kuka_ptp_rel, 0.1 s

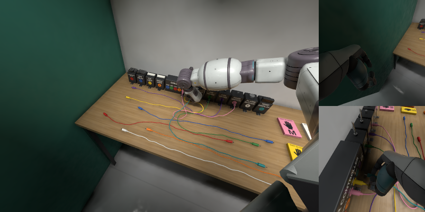R joints 100 65 -105 99 -117 83 16, 664 -524 32, 51 -10 -85, -74 -55 -38, 0, tips 24 44 133, 27 71 136, 9 56 78. L joints 115 87 -68 124 88 -87 51, 538 417 440, -14 -17 -98, -97 -19 17, 6, tips 24 -39 133, 26 -78 135, 9 -54 93. Torso joints 490. Base. Head -27 47. Camera 180 -36 655, 61 -31 -73, -45 -89 0

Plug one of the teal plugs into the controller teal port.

L: PTP_REL {A1 0.02, A2 0.04, A3 0.02, A4 0.05, A5 0.02, A6 -0.01, A7 0.01}
L: GRIP(6.4)
